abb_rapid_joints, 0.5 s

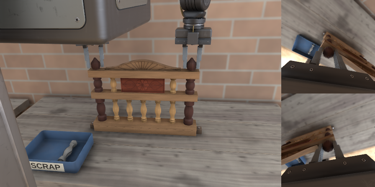R joints 89 29 -105 95 -74 -2 155, 530 -223 272, 0 0 -100, 2 -100 0, 32. L joints 103 9 -130 103 -51 4 -153, 488 114 273, 0 0 -100, 44 -90 0, 37. Torso joints 894. Camera -212 -256 495, 88 26 -41, 26 -96 -4
T_ROB_R: MoveAbsJ [88.6,28.7,-105.4,94.5,-74.2,-2.4,154.6], vmax, fine, tool0;
T_ROB_R: g_MoveTo 31.6;
T_ROB_L: MoveAbsJ [102.6,8.9,-129.7,102.7,-51.0,4.4,-153.0], vmax, fine, tool0;
T_ROB_L: g_MoveTo 37.0;
Set_torso [894.1];

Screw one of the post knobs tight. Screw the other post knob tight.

T_ROB_R: MoveAbsJ [90.4,27.8,-109.5,94.7,-71.0,-1.4,123.2], vmax, fine, tool0;
T_ROB_R: g_MoveTo 46.6;
T_ROB_L: MoveAbsJ [99.8,10.7,-125.1,102.0,-55.8,3.0,-122.4], vmax, fine, tool0;
T_ROB_L: g_MoveTo 41.4;
Set_torso [897.1];
